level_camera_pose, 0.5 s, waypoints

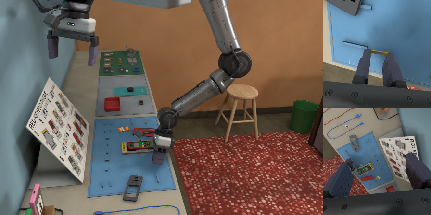R -231 254 747, -14 98 -14, -99 -13 9, 94. L -1 727 915, -20 94 -29, -11 27 95, 24. Base. Camera 771, 1 48 88, 100 -2 0
R442564437486598486401487509094 L500682479480594471489527595024 B500500500

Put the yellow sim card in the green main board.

L495681493475594478427496568022
